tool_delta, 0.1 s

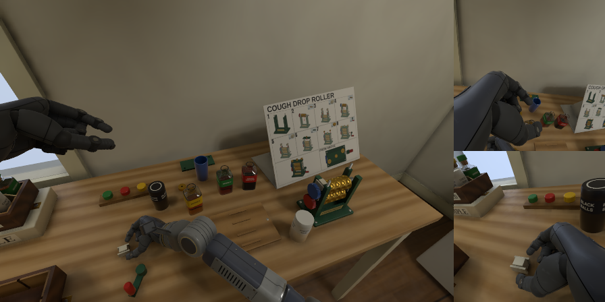R -266 559 281, -71 63 -31, -41 0 91, 22, tips 15 21 125, 15 72 125, 6 44 75, -10 40 66, -22 39 60. L -190 182 266, 72 57 38, 47 0 -88, 18, tips 15 -24 124, 15 -70 125, 7 -43 74, -10 -40 66, -22 -39 60. Base. Camera 583, 0 63 78, 100 0 0

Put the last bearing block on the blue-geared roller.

R500500500500500500494t500507500i500495500m500500500r500500500l500500500 L500500500500500500499t500500500i500500500m500500500r500500500l500500500 B500500500
